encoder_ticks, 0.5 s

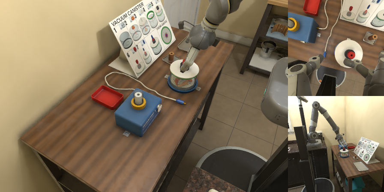R joints -20 9 -23 139 27 20 42, 480 10 185, 30 9 -95, 20 -98 -3, 58, tips 0 -50 175, 30 124 157, 0 32 160, -30 124 158. Torso joints 856. Base. Camera 246 751 776, 35 -59 -73, -86 -51 0
1824,2149,1786,3635,2350,2279,2529,58,0,-50,175,30,124,157,0,32,160,-30,124,158,856,0,0,2048

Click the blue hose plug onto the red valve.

1513,2215,1582,3595,2159,2358,3062,36,0,-34,162,30,123,159,0,25,159,-30,124,158,856,0,0,2048
